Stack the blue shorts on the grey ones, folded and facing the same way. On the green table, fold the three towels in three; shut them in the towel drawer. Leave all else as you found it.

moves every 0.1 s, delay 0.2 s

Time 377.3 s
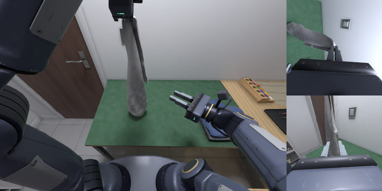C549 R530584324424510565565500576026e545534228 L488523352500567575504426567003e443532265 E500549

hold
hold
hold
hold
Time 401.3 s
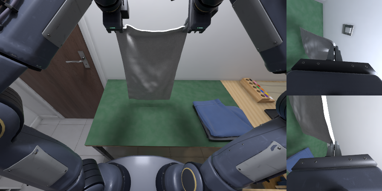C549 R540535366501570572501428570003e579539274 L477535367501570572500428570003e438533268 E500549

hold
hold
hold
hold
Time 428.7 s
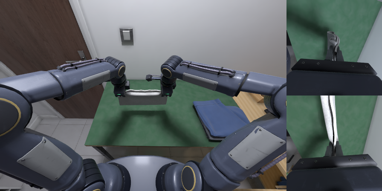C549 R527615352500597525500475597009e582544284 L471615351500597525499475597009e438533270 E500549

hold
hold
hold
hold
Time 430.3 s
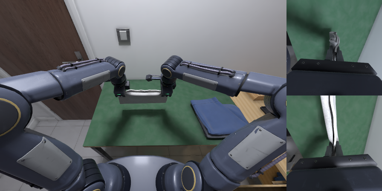C549 R527615352500597525499475597009e582544284 L471615351500597525499475597009e438533270 E500549

L500499499 B495494455
B494494450
B493493443
B493492439
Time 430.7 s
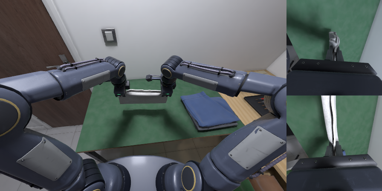C549 R527615352500597526499474597009e582544283 L471615351500597526498474597009e438533269 E500549

B493492435
B492492431
B491491426
B490490422
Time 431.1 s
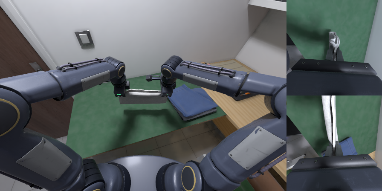C549 R527615352500597526499474597009e582544283 L471615351500597526498474596009e438533269 E500549

L500499498500501501500 B490490421
B489490417
L500499499 B489490416
L500499499500501500500 B490490416
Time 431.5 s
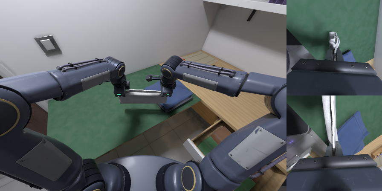C549 R527615352500597526499474597009e582544283 L471615351500597526498474597009e438533269 E500549

B490490415
B489490413
B490490417
B490490416
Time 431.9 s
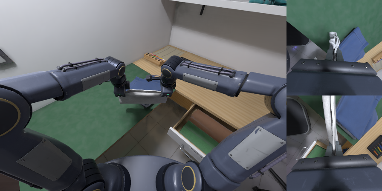C549 R527615352500597526499474597009e582544283 L471615351500597526499474597009e438533269 E500549

B490490417
B490490418
B490491424
B490491425
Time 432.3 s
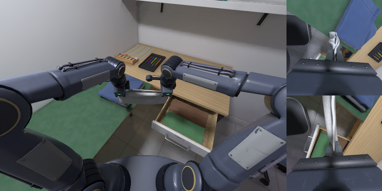C549 R527615352500597526499474597008e582544283 L471615351500597526499474597009e438533269 E500549

B491491428
B492491431
B493492437
B493493442
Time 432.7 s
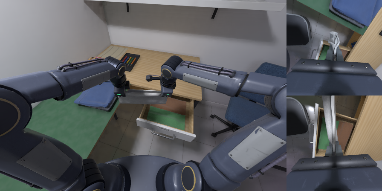C549 R527615352500597526499474597008e584544281 L471615351500597526499474597009e439533271 E500549

B494494448
B494494451
B495495458
B495495464
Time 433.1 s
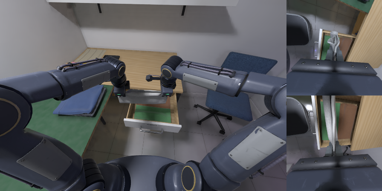C549 R527615352500597526499474597008e582544283 L471615351500597526499474597009e438533270 E500549

B496496471
B497497476
B499498483
B499499490
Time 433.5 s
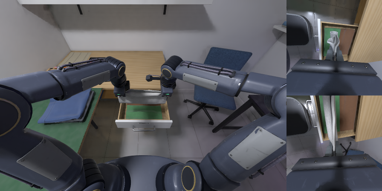C549 R527615352500597526499474597008e582544283 L471615351500597526499474597009e438533270 E500549

hold
hold
hold
hold
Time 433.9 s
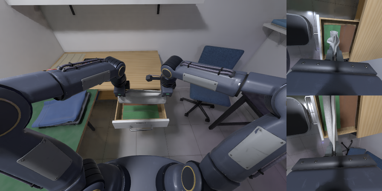C549 R527615352500597526499474597009e582544283 L471615351500597526499474597009e438533269 E500549

hold
R497508510503500500500 L497508508503500500500
R495517521506500500500 L495517518506500501500
R494522526507499501500 L493521524507499501500
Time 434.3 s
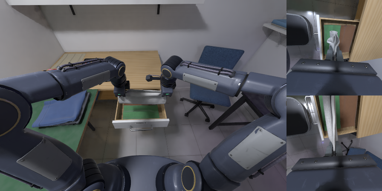C549 R527615352500597526499474597009e582544283 L471615351500597526499474597009e438533269 E500549

R494520525508499501500 L494520523508499501500
R494520525508499501500 L494519521508499500500
R494519524508499501500 L494519521508499500500
R496522522508500500500 L496522520508500500500
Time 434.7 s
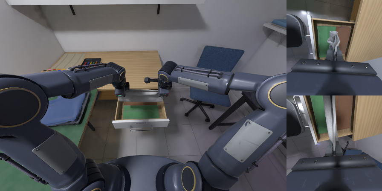C549 R524624362499594534497466594009e581547291 L468624360499594534497466594009e442534275 E500549

R498525520508500500500 L498525519508500501500
R499525518507500500500 L498525518507500501500
R500526518507500501500 L499526518507500500500
R499526518508500501500e497513518 L499527518507500500500
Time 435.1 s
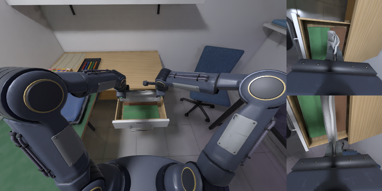C549 R523634372499590543497457590009e579551299 L467634369498590543497457590009e447536282 E500549

R499525516508500500500 L499526516507500500500
R500526512506500500500 L499526511506500500500
R500527507504500500500 L499526507505500500500
R500526504503500500500 L500526505
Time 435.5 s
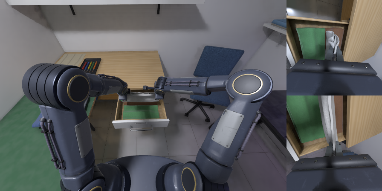C549 R522645379498586551497449586008e577556306 L466646377498586551497449586009e455541291 E500549

R500526504503500500500 L500526504503500500500
R500522501 L499521501
R500516496 L500516496501500500500
R500513494500500500500 L500514494500500500500
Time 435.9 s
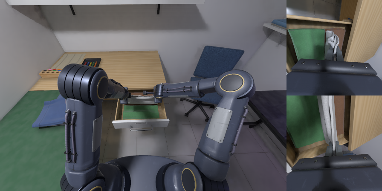C549 R522657382498584555497445584008e574561313 L466657380498584555497445584009e464547299 E500549

R500513494499500500500 L500514494499500500500
R501514492 L500514492499500500500
R501514489499500500500 L500514489499500500500
R500514487499500500500 L500513487499500500500
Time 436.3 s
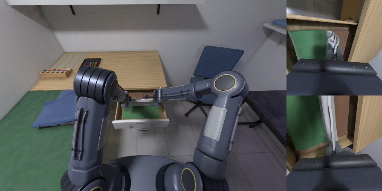C549 R522664381498584554497446584008e573564315 L466664378498584554497446584009e468550302 E500549

R500514487498500500500 L500514487498500500500
R501514487497500499500 L500514487497499500500
R501513487495500499500 L500514486495499500500
R500514486494500500500e503508505 L500514485494500500500
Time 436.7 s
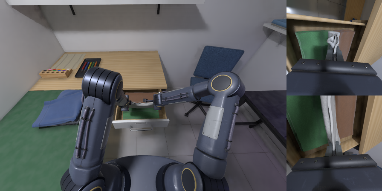C549 R522671376497586552497448585008e573566317 L466671374498585552497448585009e471553304 E500549

R500514486494500500500 L500514486494500500500
R500513486493500500500 L500513487493500500500
R500512487492500499500 L500512487492500499500
R500512488491500499500 L499511488491500499500
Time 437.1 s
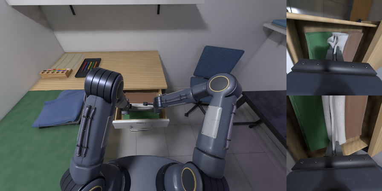C549 R523677370498589545497455589008e573569319 L467677368498589545496455589009e471555306 E500549

R500511489491500500500 L500511489492500500500
R500506493 L500506493495500500500
L500502496497500500500
R500499498499500500500
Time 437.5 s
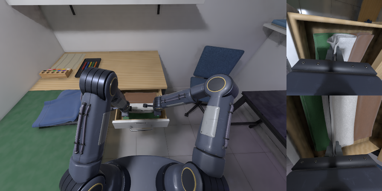C549 R523682366499593536496464593008e573572321 L467682364498593536496464593009e465556310 E500549

hold
hold
R500500499499500499500
hold
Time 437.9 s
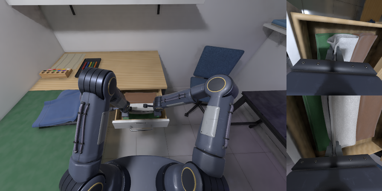C549 R523683365498594533496467594008e573572321 L467683363498594533496467594009e464556310 E500549

R500500498499500500514 L500500499499500500514
R500500498498500500500 L500500498498500500500
R500500497497500500510 L500500498497500500509
R500500497496500500500 L499500498496500499500e484501504
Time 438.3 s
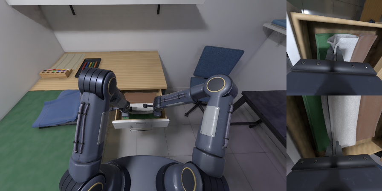C549 R523683365499595533496467594008e573572321 L467683363498594533496467594009e464556310 E500549

R500500498496500500509 L500500497497500499504e485502504
R500500498497500500500 L500500497497500500500
R500500498497500500517 L500499498497500500514
R500500498497500500500 L500499498497500500500
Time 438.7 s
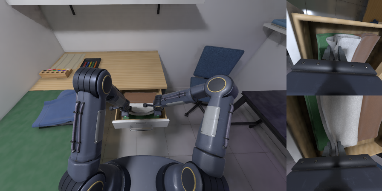C549 R523683364499596528496472596018e574573321 L467683362499596529496471596022e459556311 E500549

R500500496497500500500 L499500496496500500500
R500500494495500499500 L500501493495500500500
R500500492494500499500 L500501492494500500500
R500501491493500500500 L501501492493500499500
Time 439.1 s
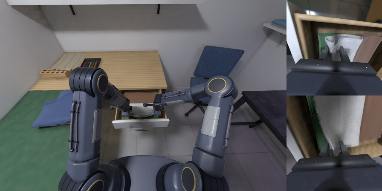C549 R523684364499597524496476597035e575574321 L467683361499597524496476597036e456557312 E500549

R500500491493500500500 L500500492493500499500
R500499491493500500500 L500499491493500500500
R500498491493500500500 L500498491493500500500
R500498491493500500500 L500498491493500500500
